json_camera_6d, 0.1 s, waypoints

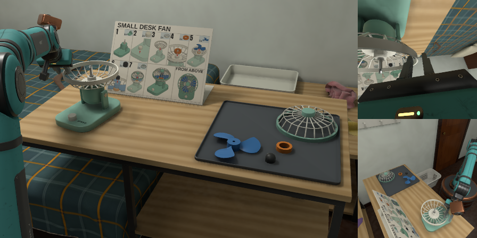R -419 -177 1472, 1 31 95, -100 2 1, 24. Base. Camera 1506, -2 -87 -49
{"arm": {"position": [-0.419, -0.177, 1.472], "rotation": [0.014, 0.951, -0.308, -1.000, 0.018, 0.009], "gripper": 0.024}, "base": [0.000, 0.000, 0.000]}

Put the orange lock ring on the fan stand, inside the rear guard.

{"arm": {"position": [-0.408, -0.197, 1.442], "rotation": [0.012, 0.951, -0.308, -1.000, 0.016, 0.009], "gripper": 0.024}, "base": [0.000, 0.000, 0.000]}
